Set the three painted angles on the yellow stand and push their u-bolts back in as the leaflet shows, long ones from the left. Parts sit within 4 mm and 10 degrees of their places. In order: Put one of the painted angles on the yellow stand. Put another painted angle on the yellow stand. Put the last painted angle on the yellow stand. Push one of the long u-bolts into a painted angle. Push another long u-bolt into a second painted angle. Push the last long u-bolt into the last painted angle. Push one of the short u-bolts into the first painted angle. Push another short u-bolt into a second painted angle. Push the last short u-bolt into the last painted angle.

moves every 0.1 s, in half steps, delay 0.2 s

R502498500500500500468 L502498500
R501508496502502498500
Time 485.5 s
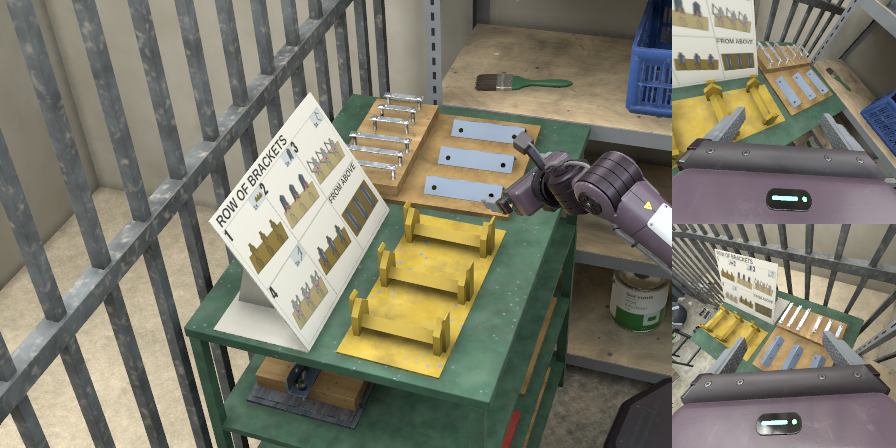C538 R566710690424561478479508597110e683698724 L555748585471551581582470549110e630746490

R502520489503502493500
R501540480504504487500
R497560470505508481500
R496576464506512477500
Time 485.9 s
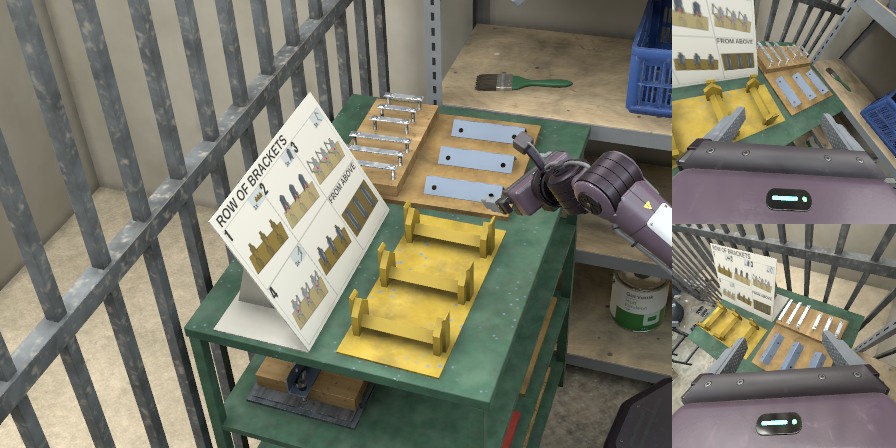C538 R566712689425563479480508598109e682698724 L555748585471551581582469549110e630745490

R495582460508512474500
R495586458507512472500e435488478
R497586458507512472500e439466474
R500580462508510474500e440464470
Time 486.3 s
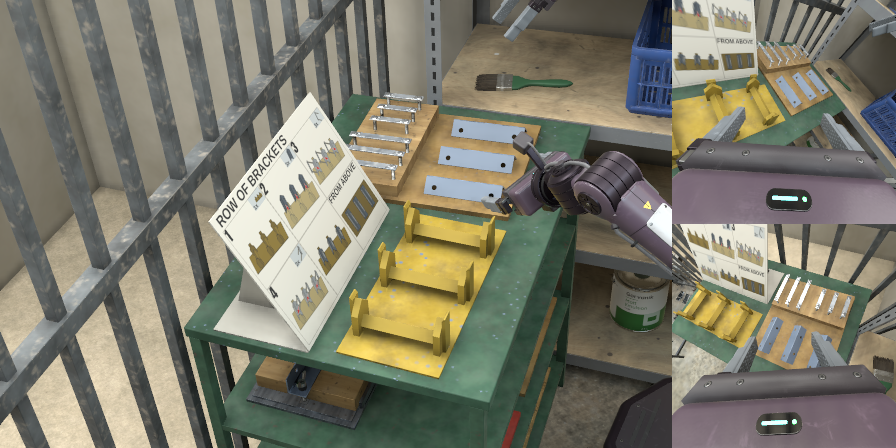C538 R564731681438578489490506599078e671698721 L555748585471551581582470549110e630745490

R500574465508510476500e439470466
R500560474507510481500e446480467
R501540482504506487500e461486474
R502522489501502494500e479492485 L504498501
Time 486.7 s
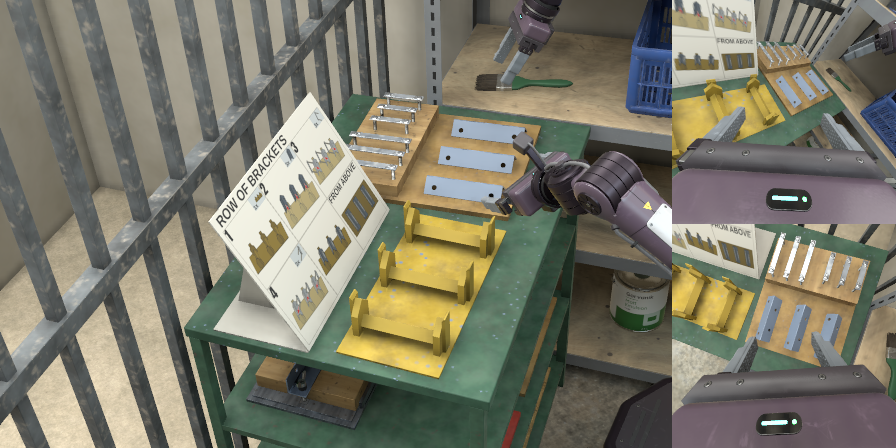C538 R563748672454589498499501600078e658692715 L555748585471551581582470549110e630745490

Re493492493
R504498501500500500500
R504498501
hold
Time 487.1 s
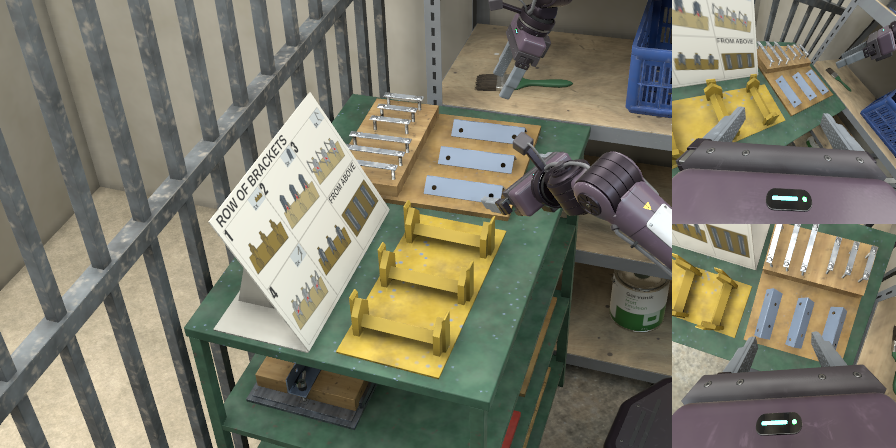C538 R563753671458591500501500600078e653689711 L555748585471551581582469549110e630746490

hold
hold
R506498501
hold
hold
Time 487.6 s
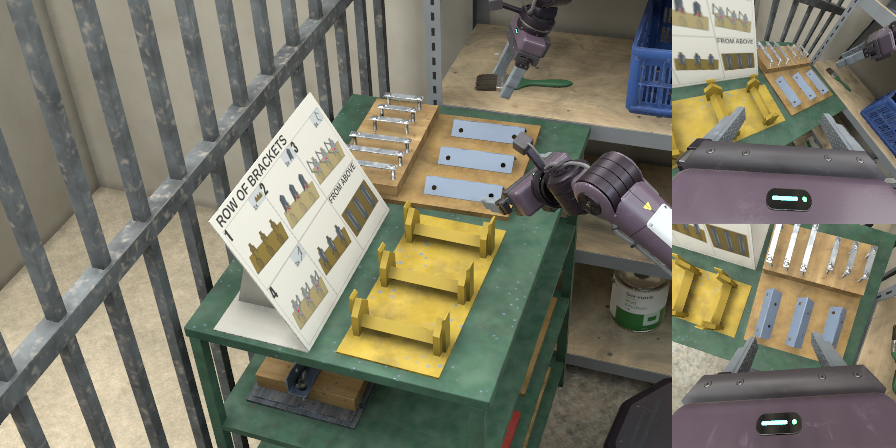C538 R563753670458591500501500600078e653689711 L555748585471551581582469549110e630746490

hold
R502496500
R502488500e496492499 L502488500e498488500
R502474502e496478499 L504472499e498472500
R504460501e498462498 L504458501e496458499
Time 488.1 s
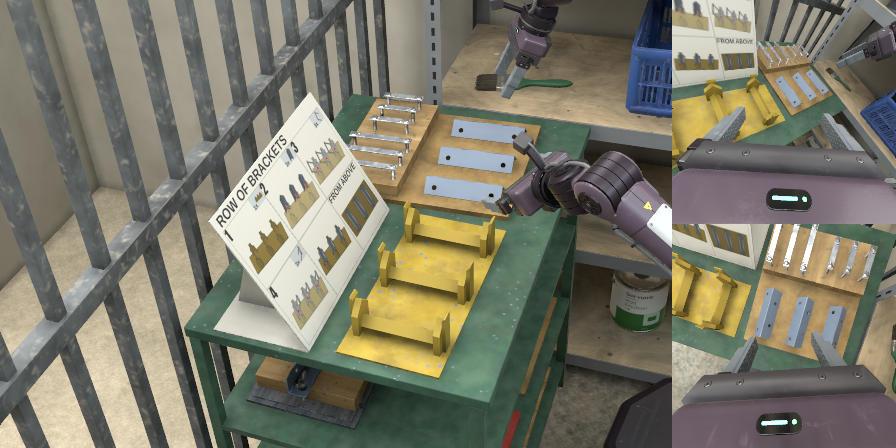C538 R563753670458591500501500600078e653689711 L555748585471551581582470549110e630746490

R504448501e498454498 L504450501e491452497
R504444501e497452496 L504444501e489452498
R504450499e497458496 L504450499e492454499
R502458500e496460499 L502458500e496456499
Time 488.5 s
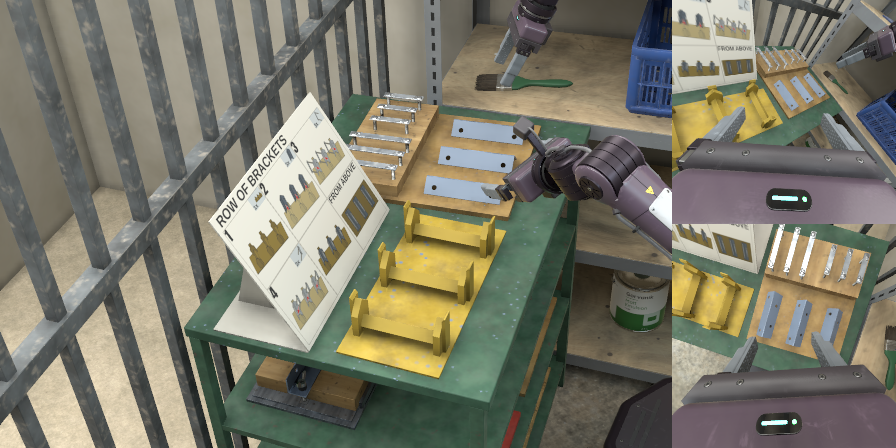C538 R563744670458591500501500600078e653681711 L555739585471551581582470549110e629738490

R502458502e496460499 L502458502e496456499
R504460501e498460498 L504460501e498458500
R504472501e498466498 L504472501e504462501
hold
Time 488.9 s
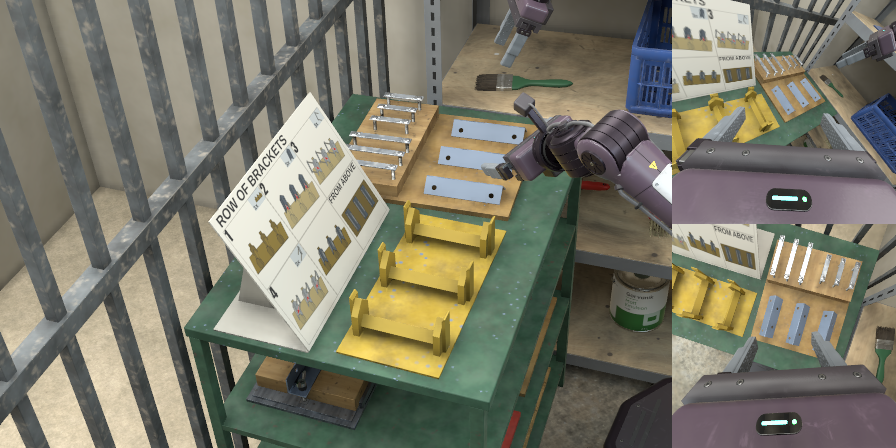C538 R563735670458591500501500600078e653672711 L555730585471551581582470549110e629728490

hold
hold
hold
hold
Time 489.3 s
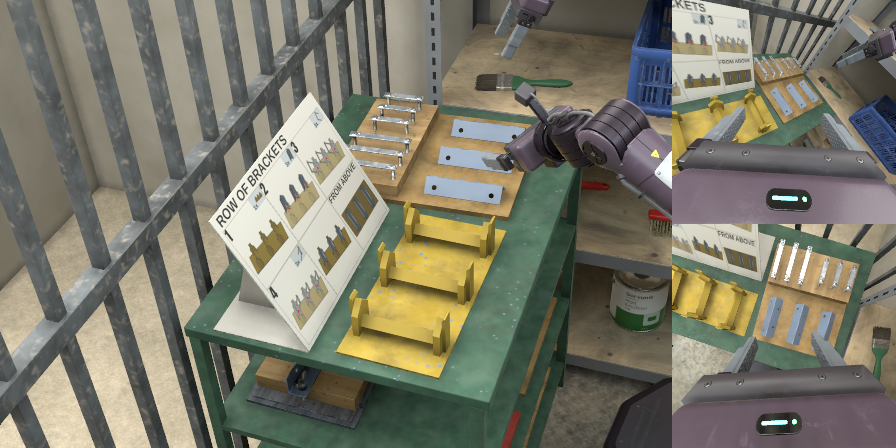C538 R563731670458591500501500600078e653667711 L555726585471551581582469549110e630724491

hold
B501505503
B503513508
B504523512
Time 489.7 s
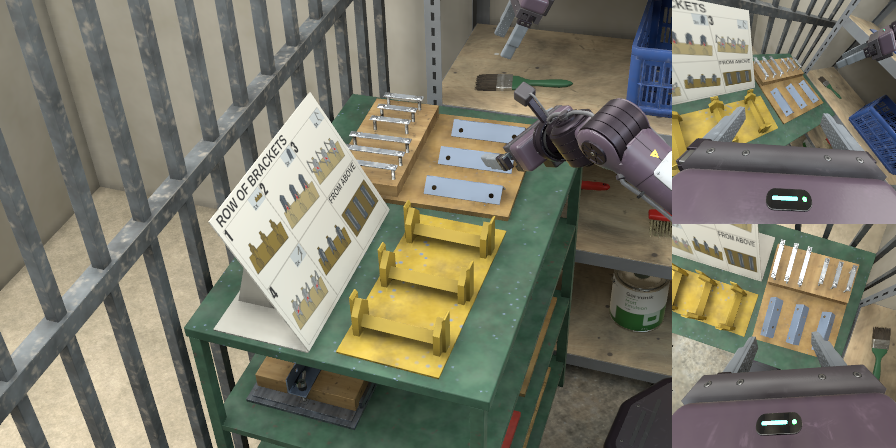C538 R563731670458591500500500600078e653667711 L555726585471551581582470549110e630724490

B506531517
B507538521
B508544525
B509550528
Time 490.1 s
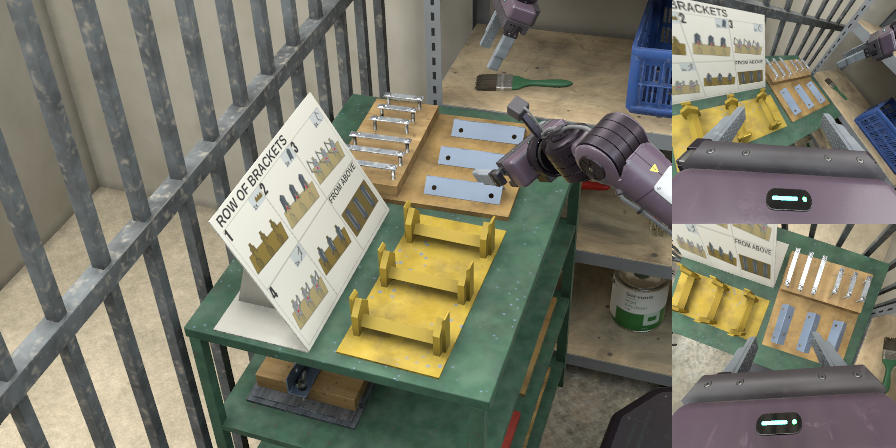C538 R553731657458591498496500600078e643667703 L549726571467551579579470553110e627724482

B509553530
L504498498 B509556531
B510557532
B510557532
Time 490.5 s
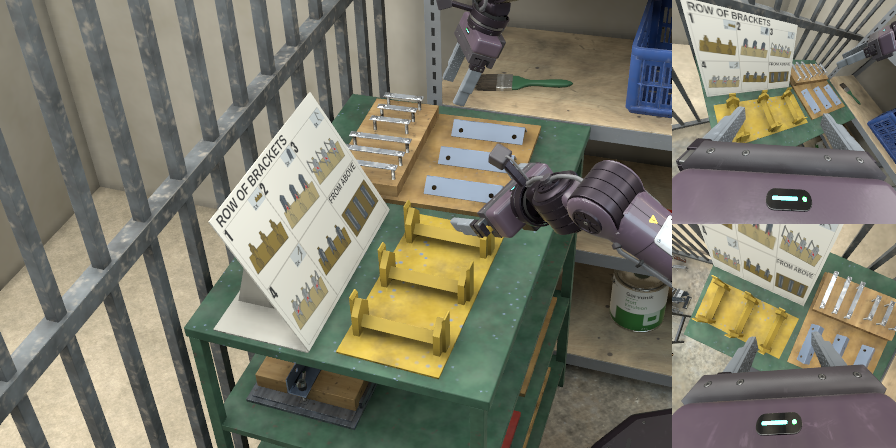C538 R533731628458591494487500599078e620667683 L536726542460551576575470559110e623724461

B509555531
B509553529
B509548527
R506498504 B508542524
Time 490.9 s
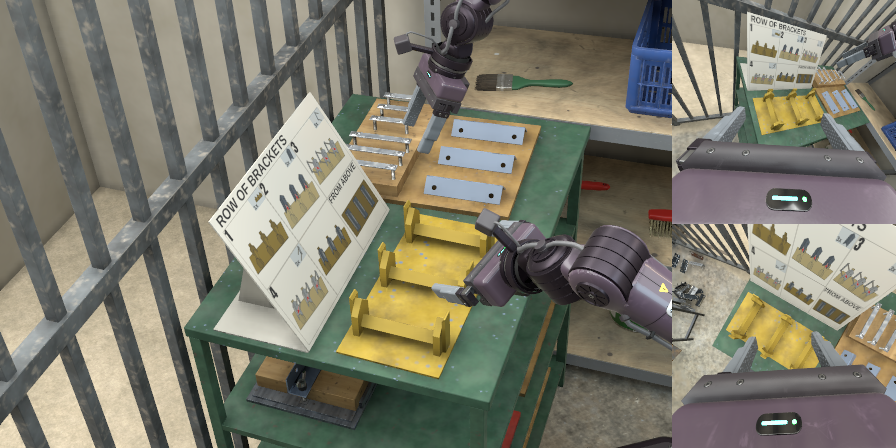C538 R516731597459591491479500598078e596667657 L527726512454551573569469565110e620724436

B506535520
B505528516
B504520511
B503512507
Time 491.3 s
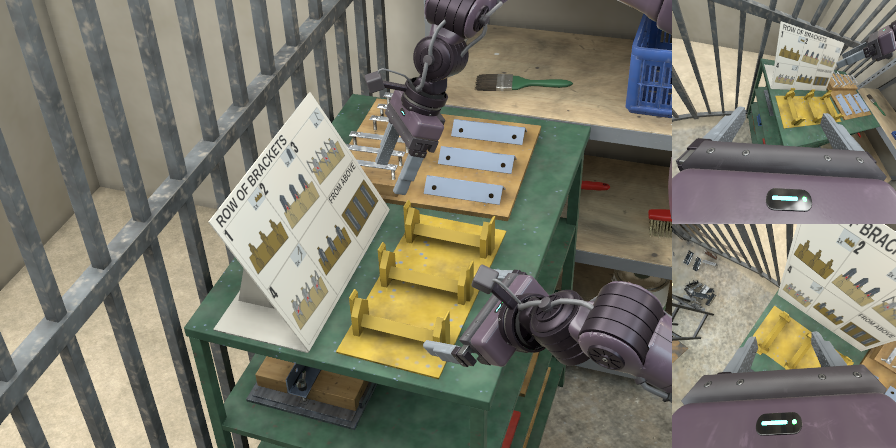C538 R504731570460591488472500596078e579667636 L521726486449551569564469570110e620724417

hold
hold
hold
hold
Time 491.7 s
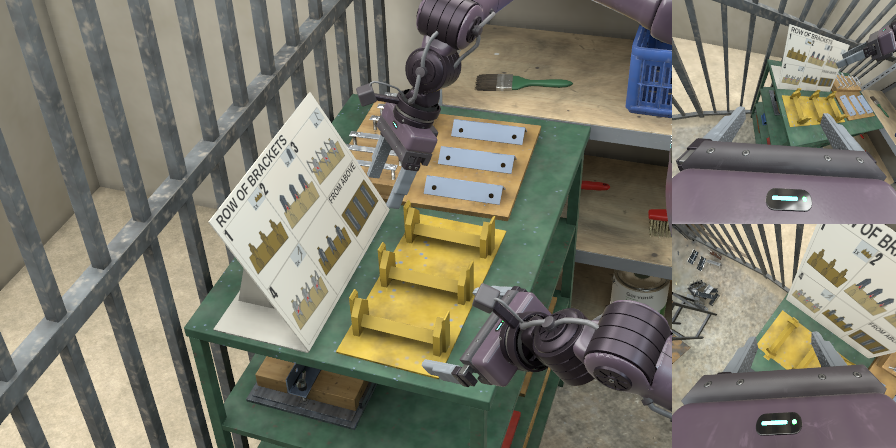C538 R500731561460591487469500595078e574667629 L520726477447551568563469572110e620724411

hold
hold
hold
hold
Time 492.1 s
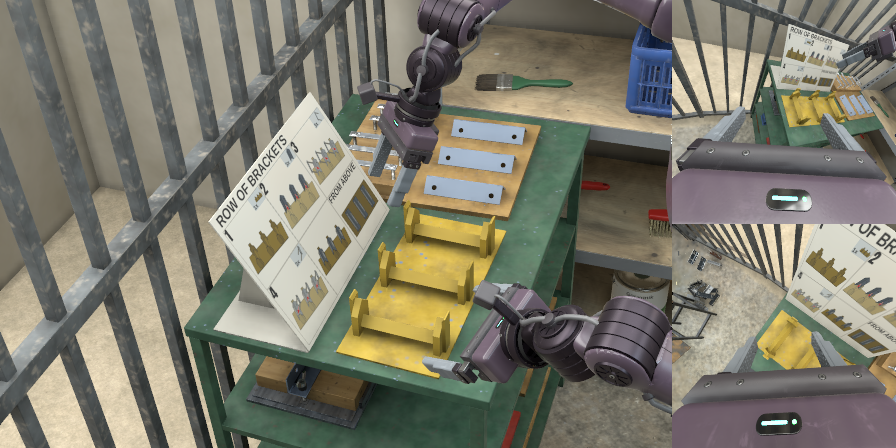C538 R500731562460591487470500595078e574667629 L520726478447551568563469572110e620724412

hold
hold
E495500
E475499
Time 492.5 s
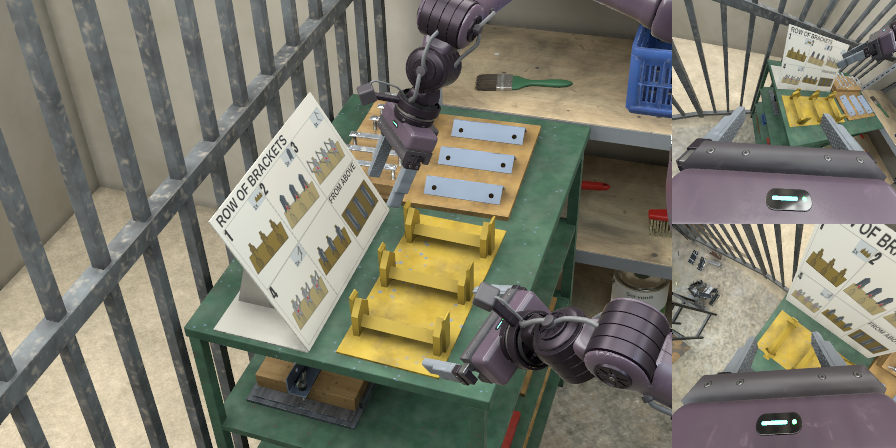C538 R500731562460591487470500595078e574667629 L520726478447551568562469572110e620724412

E444497
E410496
E385495
E373494
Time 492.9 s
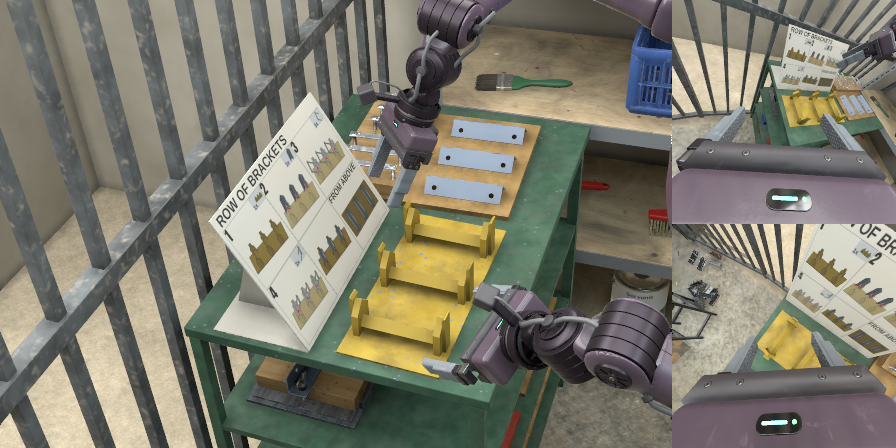C538 R500731562460591487470500595078e574667629 L520726478447551568563469572110e620724412

E377494
E397495
E430497
hold
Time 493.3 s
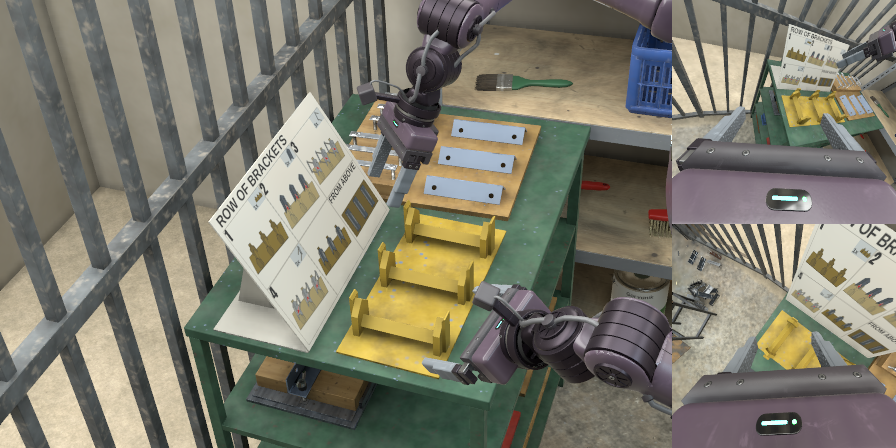C538 R500731562460591487470500595078e574667629 L520726478447551568563470572110e620724412

hold
hold
hold
hold
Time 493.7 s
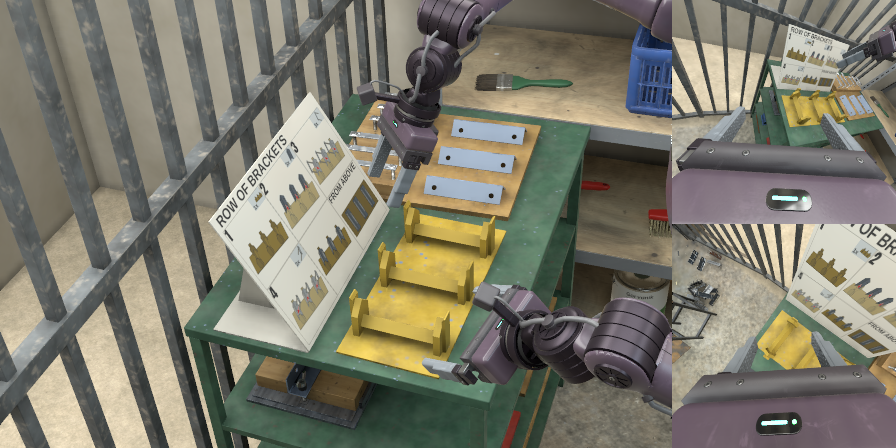C538 R500731562460591487470500595078e574667629 L520726478447551568563469572110e620724412

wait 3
R505502503497500500500
R509508508494498500500e506522513
R515512514492496497500e512538524
R517516523489496496500e518542527
R519520528487498498500e526550533
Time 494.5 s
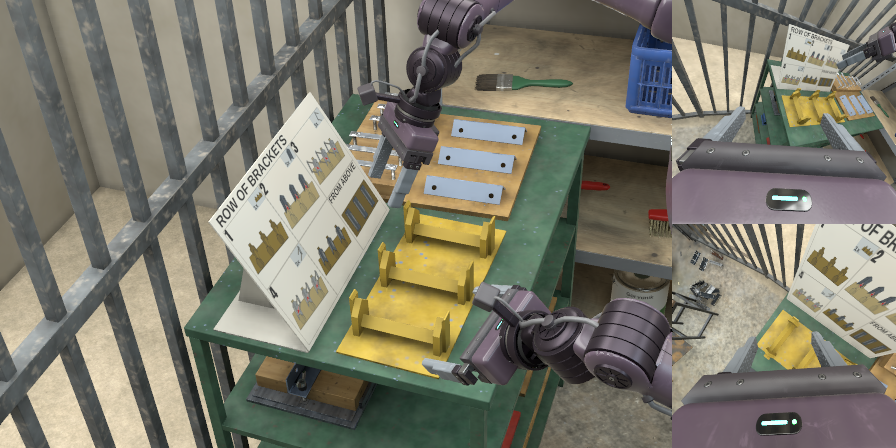C538 R501731562460591486469501595078e575669630 L520726478447551568563469572110e620724412

R523522539486498499500e535562541
R524526553486498499500e548562543
R528530566487500500500e558560543
R532530578490502501500e568556542
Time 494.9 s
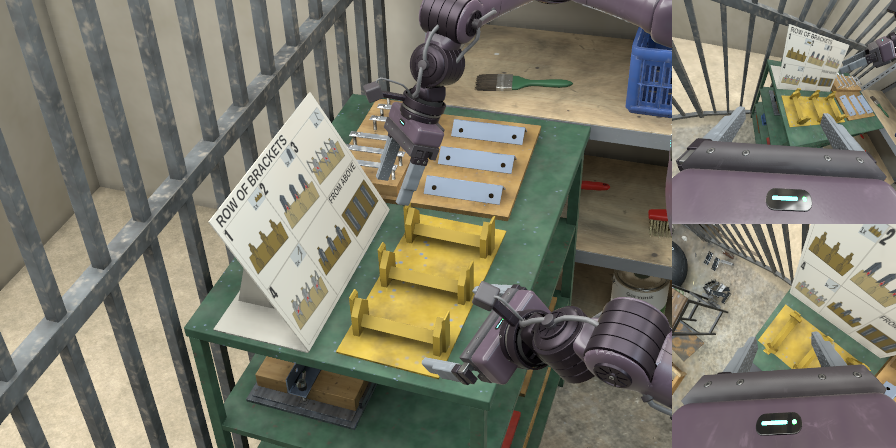C538 R504736568462590476467511594078e581680638 L520726478447551568563470572110e620724411

R537532589496504501500e575552538
R542532595500504503500e584542536
R546530600505504503500e584530531
R549526600508502503500e578518523
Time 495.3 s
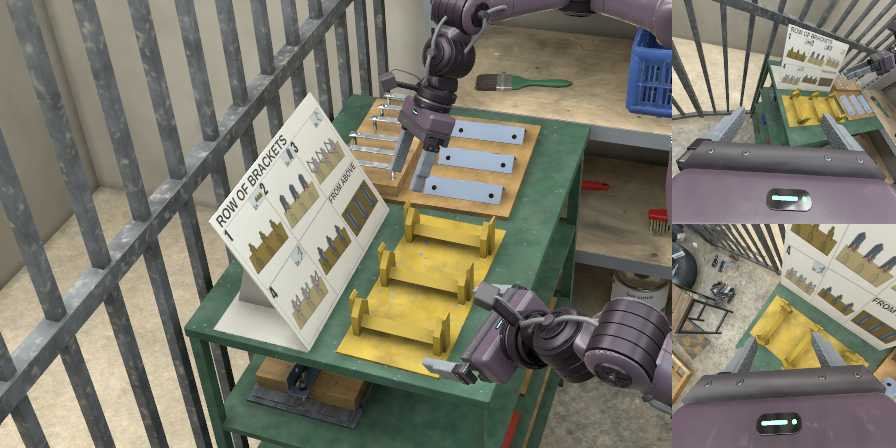C538 R510742582462588470468518593078e596693648 L520726478447551568563469572110e620724412

R549522595511502501500e575508520
R549516587513502500500e566500515
R545512577514500501500e556496510
R540508566513500500500e546490508
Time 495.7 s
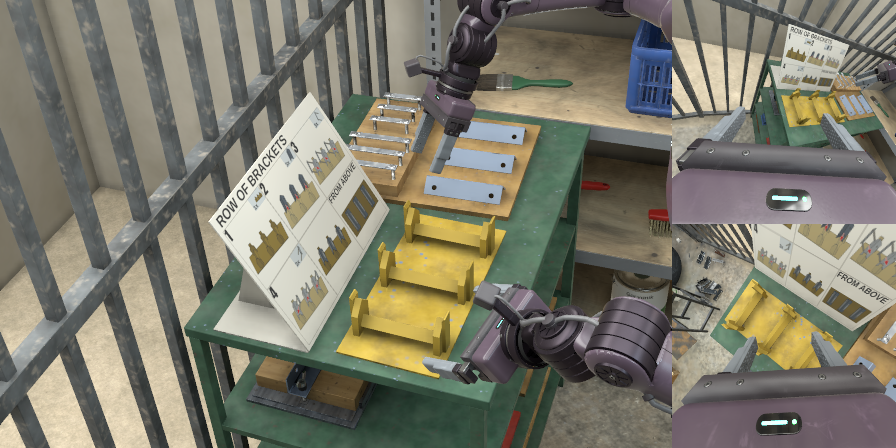C538 R521749607459588476470512595078e615697654 L520726478447551568563470572110e620724412

R533504548511500498500e531488505
R523500533510498499500e521492503
R514500517
R508500506
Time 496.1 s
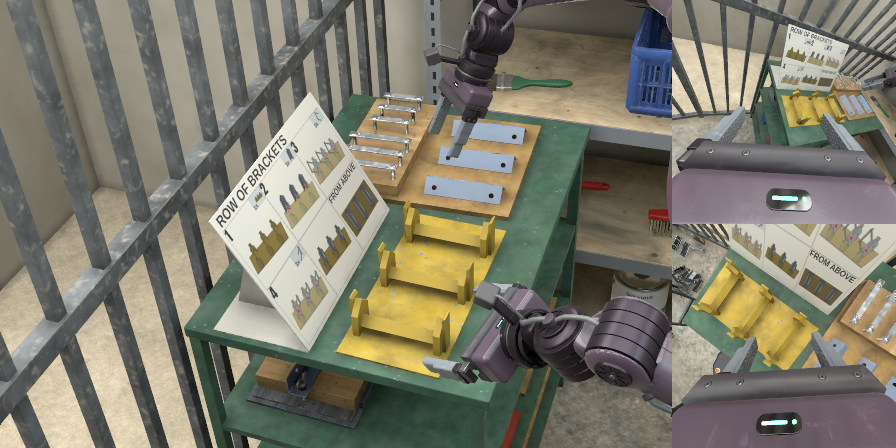C538 R529751620460590484470503595078e627695656 L520726478447551568563470572110e620724411

hold
hold
R502498499
hold
R504504502501504502500
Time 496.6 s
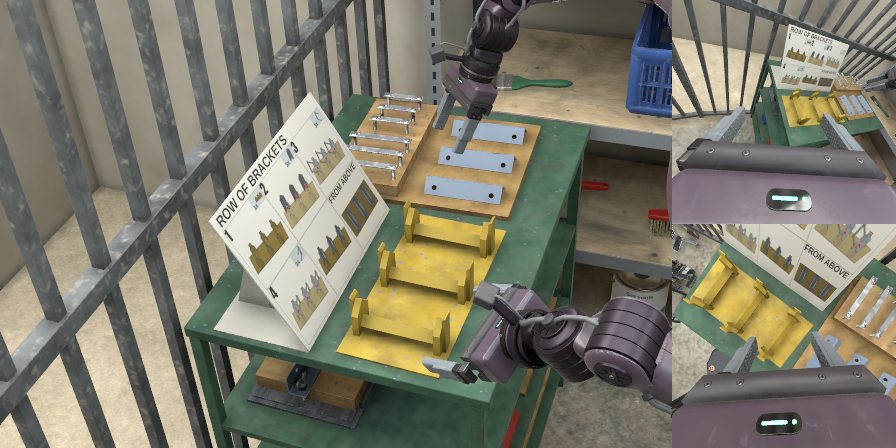C538 R531751624460591487469500595078e629693656 L520726478447551568563470572110e620724412

R507512508501508504500
R510522515501514507500
R517534523501522510500
R522544529500528513500
R522548531499530514500
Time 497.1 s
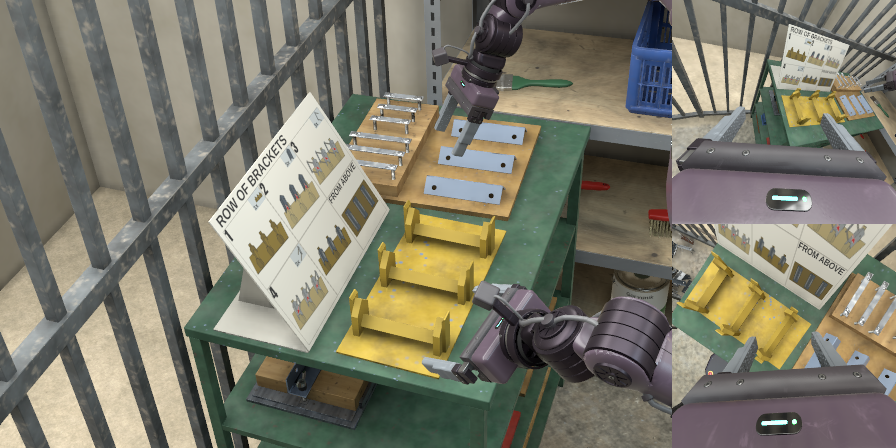C538 R532753625458590489473499596078e632692657 L520726478447551568563470572110e620724412

R520548533500530516500
R522550531502532514500
R523550533502532514500
R523550533500530516500
